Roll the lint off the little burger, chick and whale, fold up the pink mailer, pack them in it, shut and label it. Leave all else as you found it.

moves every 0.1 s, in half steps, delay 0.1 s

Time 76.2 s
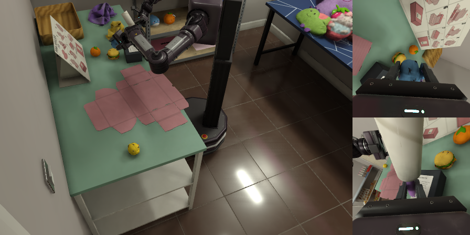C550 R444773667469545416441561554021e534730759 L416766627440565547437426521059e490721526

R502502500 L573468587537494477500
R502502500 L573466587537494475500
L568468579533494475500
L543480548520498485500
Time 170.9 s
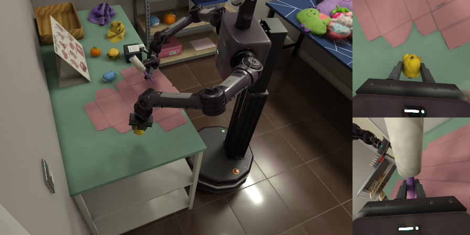C550 R471783566484535408427559535020e546731667 L467786476480594529598519506047e548696433

R507516463 L520464614518500531500
R507524463 L520462614518500533500e516510490
R507526465 L522462614516500532500
R507526465 L522462614516500532500
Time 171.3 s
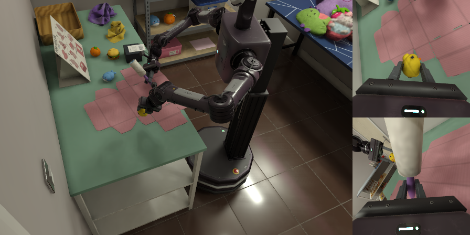C550 R472786558484535408427559535020e544735664 L471779501459582540591541510047e555698428

R507526465 L522462614516498532500
R507526465 L523462612516498532500
R507524467 L520462604514500530500e463518521
R505512478 L513476562509500519500
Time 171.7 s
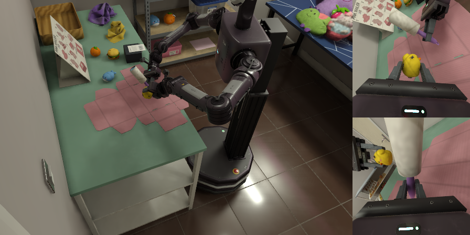C550 R473792550484535408427559535020e541740659 L475770526440565547578560516047e552702430

hold
hold
hold
L502500498
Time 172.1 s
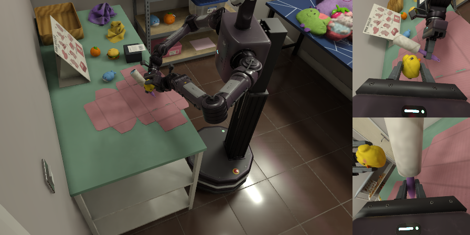C550 R473793547484535408427559535020e541742658 L477767535435557550573566519047e549704432

hold
hold
hold
hold
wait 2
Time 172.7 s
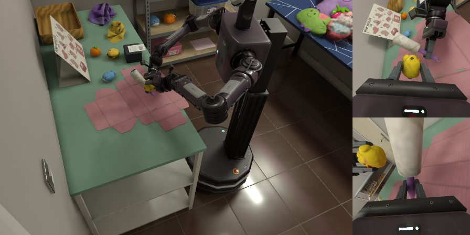C550 R473793547484535408427559535020e541742658 L477768534435557550573566519047e550704432

R502500500
hold
hold
hold
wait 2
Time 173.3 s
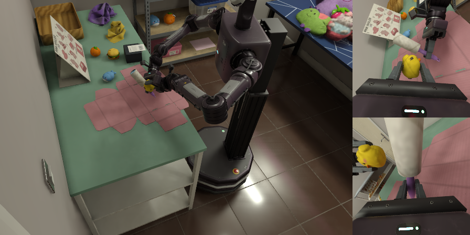C550 R473794547484535408427559535020e541742658 L477768534435557550573566519047e549704432

hold
hold
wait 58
R510490499512518526500 L502498500484514514500
R520480501522538547500 L502498500466528526500
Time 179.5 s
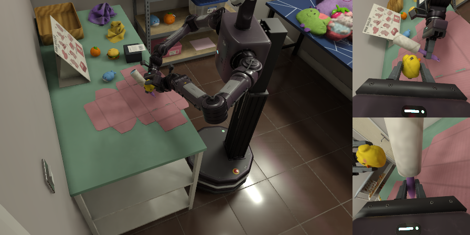C550 R473794547484535408427559535020e541742658 L477768534435557550573566519047e550704432

R534464503513550550500 L506498501462534529500
R544452502496550544500 L504496501464532527500
R551450499465538517500e552522505 L502500498477518517500
R552452491436518493500e541524498
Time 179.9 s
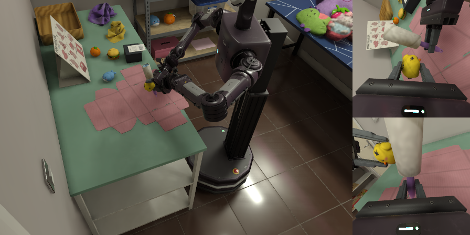C550 R480787547445530422428530563020e553742664 L477768535435558550558580484047e548701432

R551456479429494476500
R555464469440472465500
R554474463480456471500
R549486465521448483500
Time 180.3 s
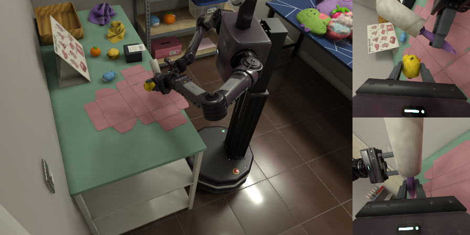C550 R491778543447501415437566540020e559745664 L477768534435557549556581480047e548701433

R544494474548450493500
R533502482556456502500
R503512478540474506500
R474520470516490502500
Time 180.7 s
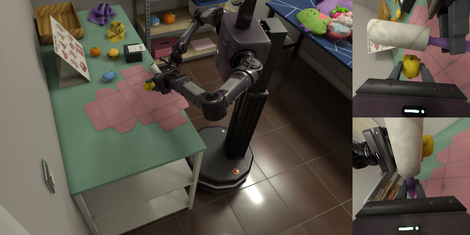C550 R499776538477524406431564533020e550736666 L477768535435558549556580480047e548701433

R475516480
R488508500
R494504511
R500502514
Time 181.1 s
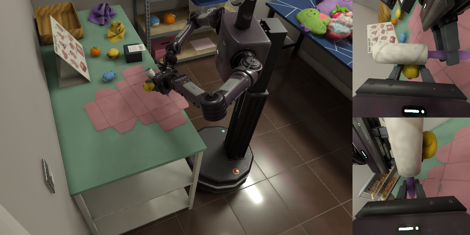C550 R495780534484535408427559535020e545739662 L476768534435558549556580481047e548701433

R511496520
R523488523 L502498500505498497500
R522488519 L502498500529476478500
R513494510 L502498498556452459500
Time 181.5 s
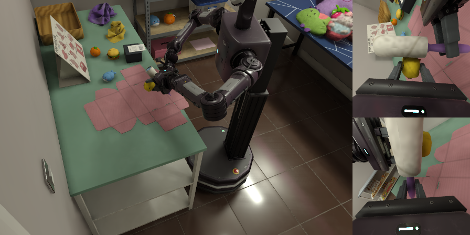C550 R497779538484535408427559535020e547736665 L477768535435558550557580482047e548701433

R508494501 L500498498568440451500
R506494497 L500498498568438447500
R507494495 L500498500568440447500e502520498
R509492495 L502498500570440449500
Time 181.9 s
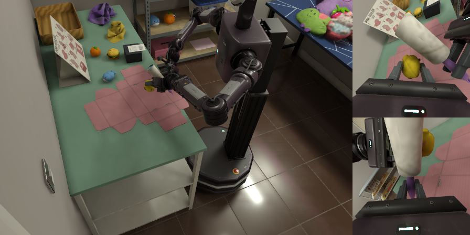C550 R499778539484535408427559535020e548735666 L477768534435557549575556534047e550707431

R509492495 L502498498570438449500
R509492495 L502498498568438447500
R507492495 L502498500568440447500
R507494495 L502500500570440449500e504516501
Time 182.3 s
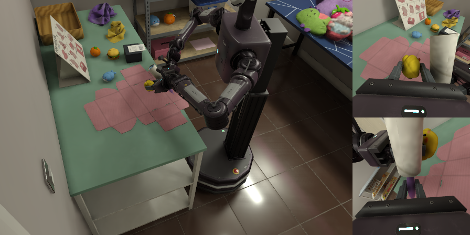C550 R500776538484535408427559535020e548735666 L477768534435557549553488584047e552712431

R509494495 L502500498570438449500
R509492495 L502498498570438447500
R509492495 L502498500570440447500
R507492495 L502498500568440449500
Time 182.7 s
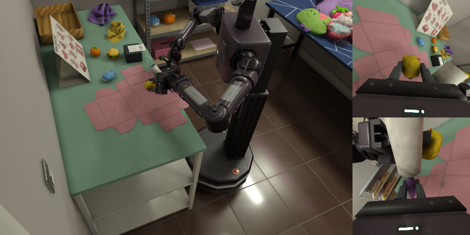C550 R502775537484535408427559535020e548735666 L477768534434557549498433575047e553716430

R507494495 L502498500568440449500
R505494495 L502498500566444451500
R500498486 L502500498541464469500
R489502476
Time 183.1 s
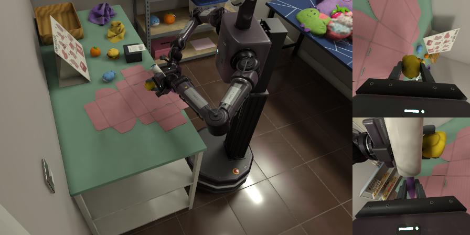C550 R503774536484535408427559535020e548735666 L477768534435557549445419521047e555721430

R477512479 L502498500
R469520488 L502498500500500500500
R478516501 L502498500
R492508513
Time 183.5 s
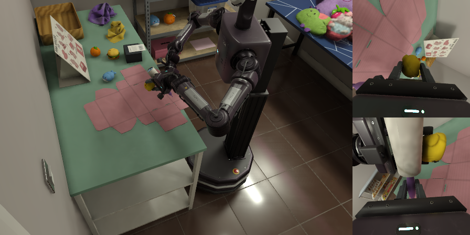C550 R498777532484535408427559535020e545739662 L477768534435558549440421513047e555722431

R497506518
R499504518
R513494520
R527486524
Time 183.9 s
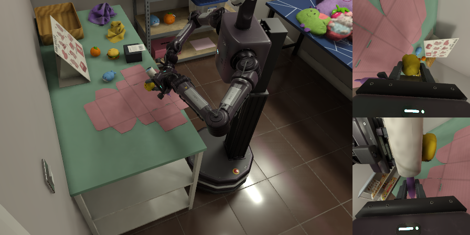C550 R496778534484535408427559535020e546738663 L477768534435558549440421513047e555722431

R532484533
R521492537 L502498500505496497500
R480516529 L502498500527476480500
R435540519 L502500500547458464500
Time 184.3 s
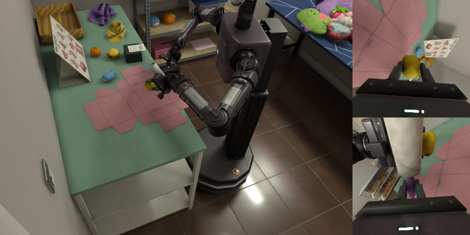C550 R501776542484535408427559535020e551732669 L477768534435558549439421512047e555722431

R413552512 L500502498536470473500
R411554512 L500500498
R415552514 L502498498502498500500
R423548513
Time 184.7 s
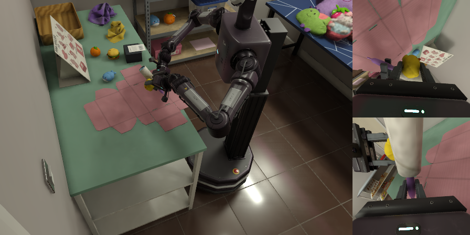C550 R487785545485535407427560534020e545738663 L476768534435558549427434481047e556725431

R454528508
R486508502
hold
hold
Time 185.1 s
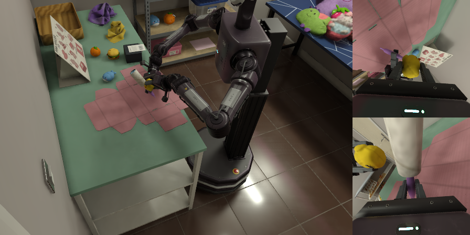C550 R473794547485535407427560534020e540741658 L476768534435557549427434481047e556725431

hold
hold
L502498500
hold
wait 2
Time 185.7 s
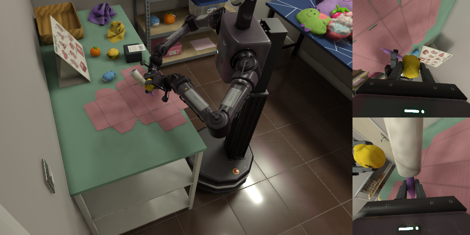C550 R473794547484535408427559535020e540741658 L477768534434557549428434481047e556725431

hold
R502498500
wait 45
R497484538 L497514490470524510500e485484504
R492468574 L493528477440548522500e475468507
R489464589 L491530475434558527500
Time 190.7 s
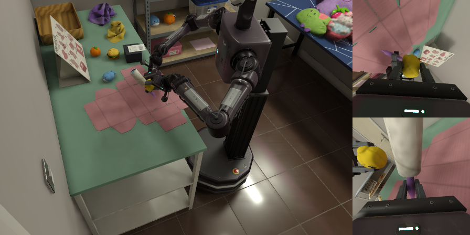C550 R473793548484535408427559535020e541740659 L477768534435558549428433484047e555723431

R491466581 L493530475436564525500
R495478550 L498526473440568522500
R500492514 L502524474445572520500
L502524474449574521500
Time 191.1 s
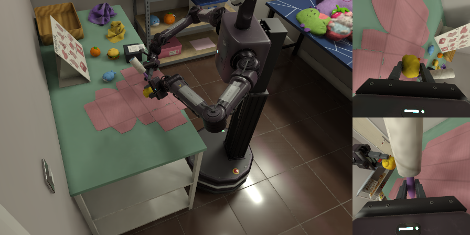C550 R471786566484535408427559535020e545732666 L474776528446571545455431556047e551717432

L499522476451576521500
L499522478455580520500e473468516
L499524478457580518500
L497526477457582516500
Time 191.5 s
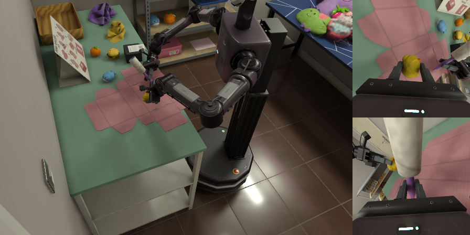C550 R471786566484535408427559535020e545732666 L474781523461581544508456589047e547711434

L497528479460582514500
L495530481462582513500
L494536483464584511500
L494540485467586507500
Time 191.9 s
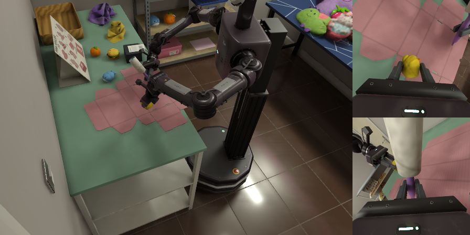C550 R471786566484535408427559535020e545732666 L473787519475589538559483579047e539705441

L498542488467584503500e447474573
L499540492474578500500
L503540494480566497500
L505544495488540496500
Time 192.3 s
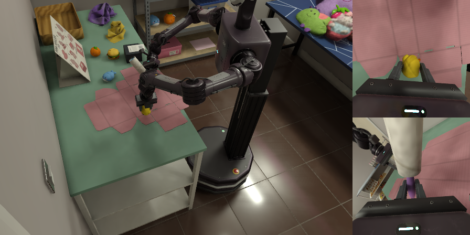C550 R471786566484535408427559535020e545732666 L471797516494597524597500523047e529700454

L503542496
L505532497
L504520499500500502540
L502508498500500502540
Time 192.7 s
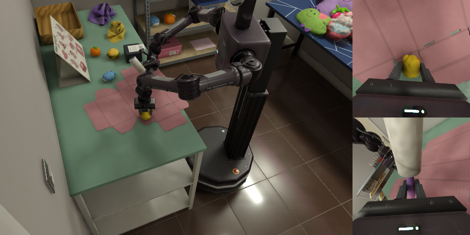C550 R471786566484535408427559535020e545732666 L472806515500598519600499505047e525703461

L502502500500500500540
R502498500 L502498498500500500536
hold
L502498498
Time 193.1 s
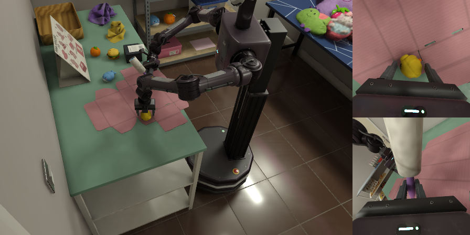C550 R471786566484535408427559535020e545732666 L472807515499598519600500505074e525704461

hold
hold
hold
hold
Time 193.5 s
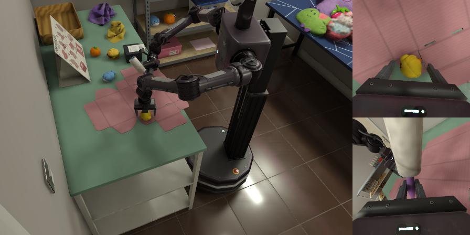C550 R471786566484535408427559535020e545732666 L472807515499598519600500505089e525704461

L502494498
L503472494
L503448490
L504438488
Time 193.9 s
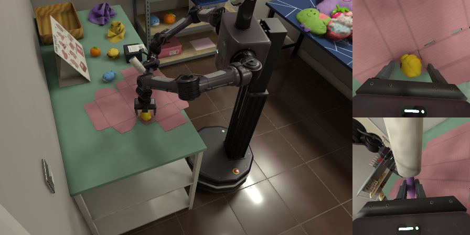C550 R470786566484535408427559535020e545732666 L472805515499598519600500505089e525702460

L504436488500500500511
L502430488
L503424490
L503420490
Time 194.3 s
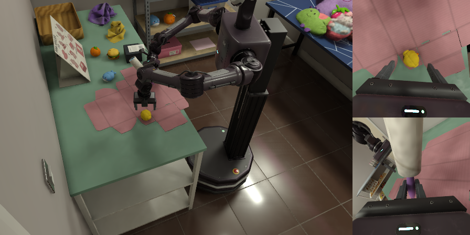C550 R471786566484535408427559535020e545732666 L472791513499598519600500505089e528695457

L503426490
L503454494
hold
hold
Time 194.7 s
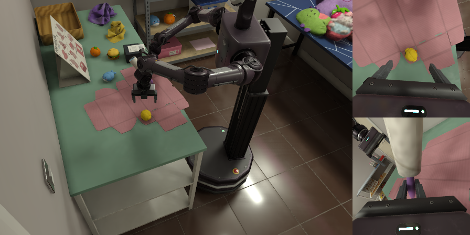C550 R471786566484535408427559535020e545732666 L472776511499598519600500505100e531688454

hold
L502498498
hold
hold
